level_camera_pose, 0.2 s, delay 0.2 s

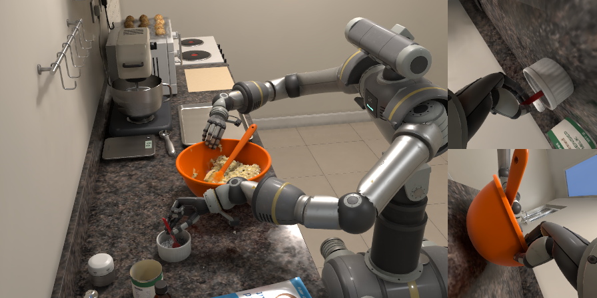R -55 751 1454, -36 71 -61, 21 -57 -79, 0, tips 13 30 104, 18 41 105, 3 43 105, -10 47 102, -24 41 92. L -156 780 1042, -61 31 -73, 74 -12 -66, 7, tips 12 -29 104, 20 -49 105, 5 -49 105, -8 -36 47, -18 -35 43. Camera 1769, -1 46 89, 100 3 0
R486688614464571439521443421000t500500500i500500500m500500500r500500500l500500500 L461695511439531427574488434007t500500500i500500500m500500500r500500500l500500500

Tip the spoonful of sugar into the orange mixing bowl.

Rt503510497i500496498m500496498r501496499 L460696513439547436567488427000t502487495i499507497m500505498
